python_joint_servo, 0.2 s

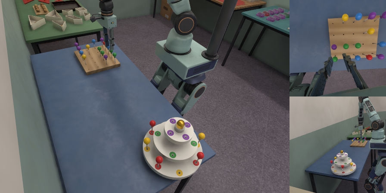R joints 25 27 -30 120 22 38 -81, 297 -314 148, 0 0 -100, 21 -98 0, 40. Torso joints 382. Base. Camera 648 637 701, -40 -59 -70, -86 51 7
arm.servo_j([0.431, 0.475, -0.515, 2.088, 0.378, 0.671, -1.413])
arm.gripper.move(0.040)
torso.move(0.382)
base.move(0.000, 0.000, 0.000)

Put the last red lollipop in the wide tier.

arm.servo_j([0.550, 0.549, -0.496, 1.973, 0.393, 0.709, -1.498])
